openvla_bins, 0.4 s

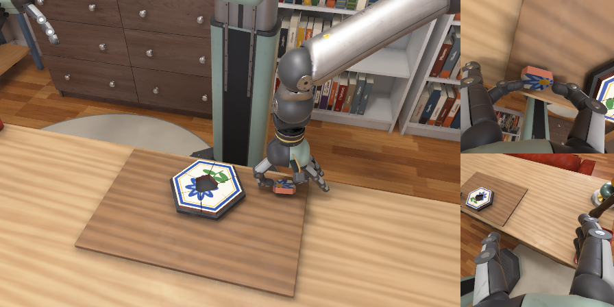R -486 -256 866, 20 98 -8, -97 18 -19, 126, tips 0 -75 145, 23 74 147, 0 74 147, -23 74 147. L 123 71 868, 2 71 70, -100 7 -4, 43, tips 0 32 129, 23 -93 137, 0 -29 131, -23 -92 137. Base. Camera 693, 0 -71 -70

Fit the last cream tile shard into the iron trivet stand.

128 128 128 128 128 128 255 128 128 128 128 128 128 128 128 128 128 128 128 100 115 114 127 112 111 56 128 127 128 128 127 127 128 128 128 128 128 128 128 128 128
